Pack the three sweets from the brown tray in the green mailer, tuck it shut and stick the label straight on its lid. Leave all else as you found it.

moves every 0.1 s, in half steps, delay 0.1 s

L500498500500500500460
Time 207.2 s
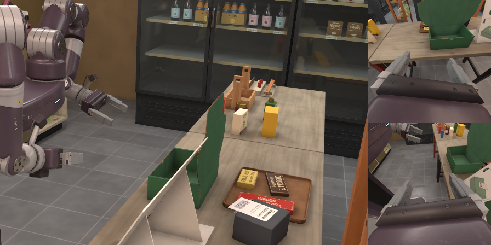C519 R427623526527537589596487476094e413533470 L448632643589535471462522410094e399549691

L501508506504502509460
L503522516511504524469
L506536526517508536500
R499498498 L508546536522510547500
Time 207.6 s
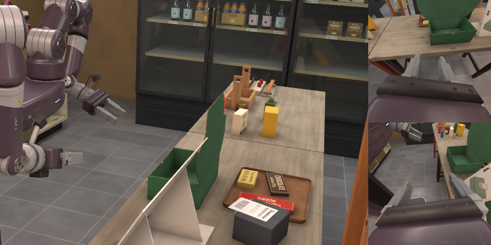C519 R427623526527537589596487476094e413533470 L449636646582549471456522413045e406543688

L508546540525510552500
L508540545527510553500
L512524549529506553500
L519506555533504551500
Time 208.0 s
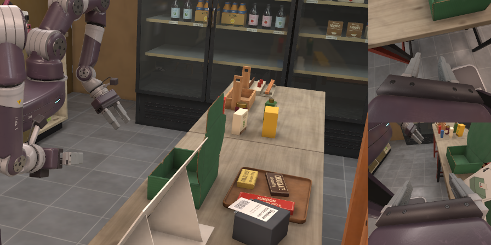C519 R427622526527537589596488476094e413533470 L451645656556580478442518420045e423529677

L526484556536502549500
L535460554539498546500
L541436545537496540500
L547420533533496533500
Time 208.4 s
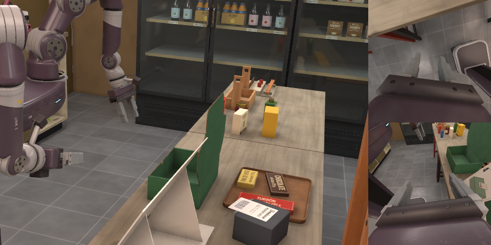C519 R427623526527537589596488476094e413533470 L458638666527596501437518425045e432513657

L541424525525498521500
L528448513512498512500
L515470504503500507500
Re500500500 L514476502501500506500e498488486
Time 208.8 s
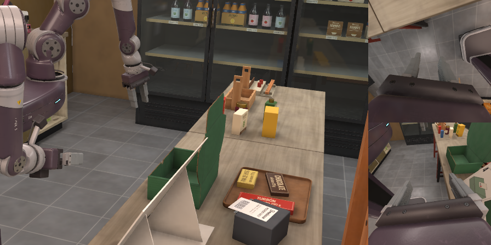C519 R427622526527537589596488476094e413533470 L465626669516598513436520426045e434504648

L516472501
L530472484494500501500
L553466473487498495500
L571484453477496489500
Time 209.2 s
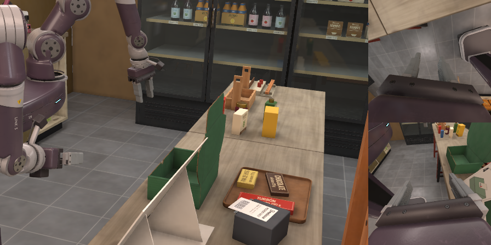C519 R427622526527537589596487476094e413533470 L472620666515598509436517425045e433502644

L583500441470492483500
L585514436470488479500
L584524434471484476500
L576530431473482475500
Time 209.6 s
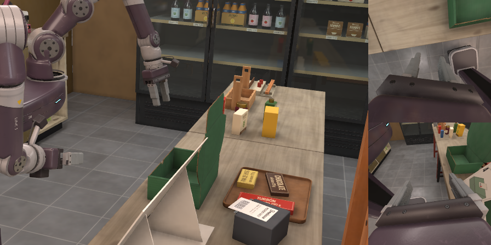C519 R427623526527537589596488476094e413533470 L492624651530595489446508416045e440507643

L573534430474480477500
L565540427477478480500
L559546423480476481500
L547552422485476483500
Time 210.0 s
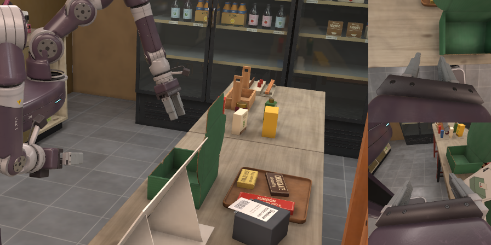C519 R427622526527537589596488476094e413533470 L504631637543588482458502409045e450517639

L538558420488478484500
L523556432493480486500
L513546448498484490500
L503528470499492494500
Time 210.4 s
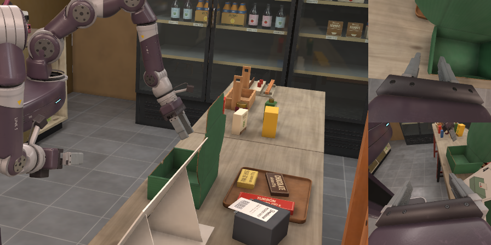C519 R427623526527537589596488476094e413533470 L511643621554582485472500404045e458528629

L497512488
hold
L496500502
hold
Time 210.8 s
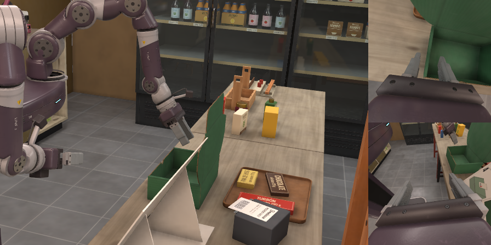C519 R427623526527537589596488476094e413533470 L511644621555582485472501404045e459529628

L498500501
hold
hold
L496498500
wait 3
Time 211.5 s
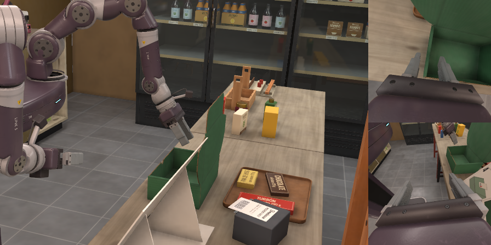C519 R427623526527537589596488476094e413533470 L511644621555582485472500404045e459529628

L504520500500498500496
L512540497
L514554493
L515554495500502500500
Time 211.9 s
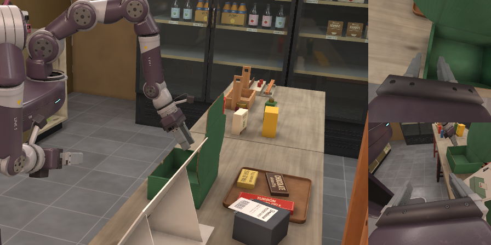C519 R427623526527537589596488476094e413533470 L513651620555582485473500404041e462536627

L512548497
L510536498
L508530498
L508528498
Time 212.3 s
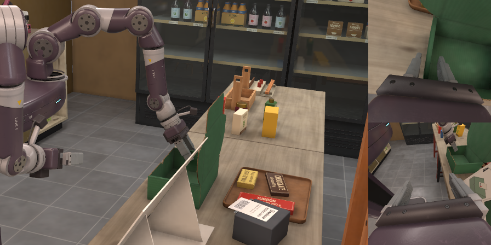C519 R427622526527537589596488476094e413533470 L516660619555582484472500404041e465545627

hold
L500504500
hold
hold
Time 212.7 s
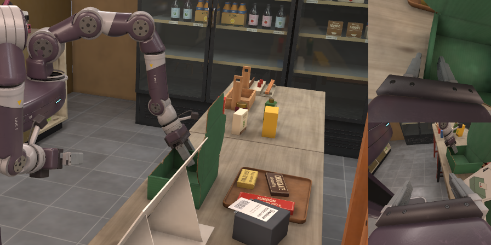C519 R427623526527537589596488476094e413533470 L516663619555582485472500404041e466547627

hold
L498498501500500500464
hold
hold
hold
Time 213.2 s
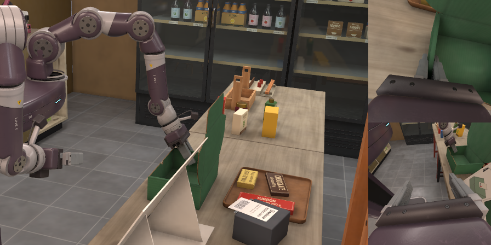C519 R427623526527537589596488476094e413533470 L516663619555582484472500404013e466547627

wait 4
L499496503
hold
hold
hold
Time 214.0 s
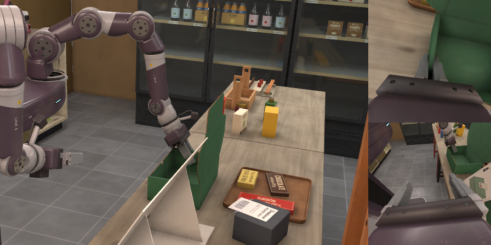C519 R427623526527537589596488476094e413533470 L516662619555582485472500404013e466547627

L504496518
L509494538
L514494558
L517494569
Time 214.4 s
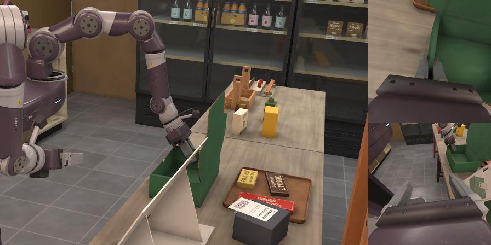C519 R427623526527537589596488476094e413533470 L518662626555582485472501404013e465547632

L519496577
L520498579
L522496578499498498500
L522496578
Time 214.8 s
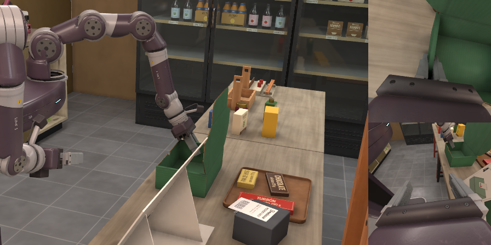C519 R427622526527537589596488476094e413533470 L523662642555582484472500404013e464550643

L522496578
L519498577
L521498577
L520496575
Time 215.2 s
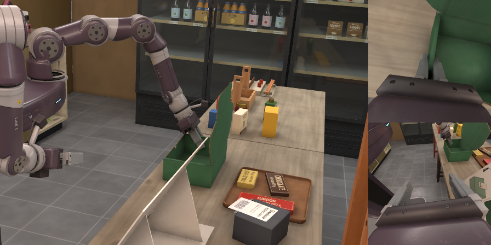C519 R427622526527537589596488476094e413533470 L527662658555582484472500404013e462554653

L516496566
L512498554
L511500541
L508500531
